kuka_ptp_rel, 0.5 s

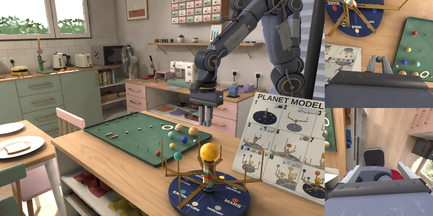R joints -19 6 15 91 -18 94 34, 354 -131 1247, 0 0 -100, 0 -100 0, 110. L joints 20 16 -36 98 -3 53 24, 300 537 1009, 0 -1 -100, 97 -23 1, 18. Torso joints 577. Base. Camera 37 1325 1317, 47 -84 -29, -88 -48 -3

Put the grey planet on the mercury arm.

L: PTP_REL {A1 20.93, A2 8.55, A3 0.41, A4 -22.92, A5 11.48, A6 12.79, A7 -21.29}
L: GRIP(11.8)
